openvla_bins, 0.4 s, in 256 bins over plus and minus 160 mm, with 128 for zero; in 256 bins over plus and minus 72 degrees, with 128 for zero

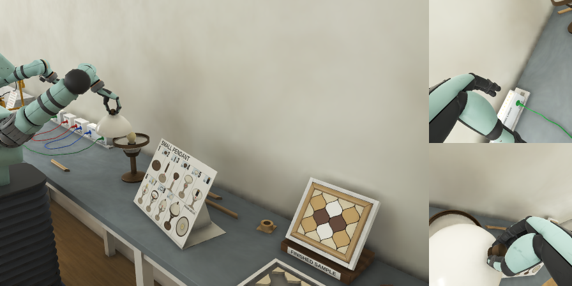R -457 -138 1796, -1 94 34, 100 2 -1, 11, tips 13 29 103, 18 52 105, 3 52 105. L -805 -239 2164, 0 94 35, -94 12 -32, 81, tips 12 10 103, 18 -89 104, 4 -89 105. Base. Camera 845, 0 -94 -35

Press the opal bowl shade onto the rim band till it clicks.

189 129 160 128 112 122 0 127 126 129 128 129 128 128 128 128 128 128 128 128 128 128 255 128 128 128 128 128 128 128 128 128 128 128 128
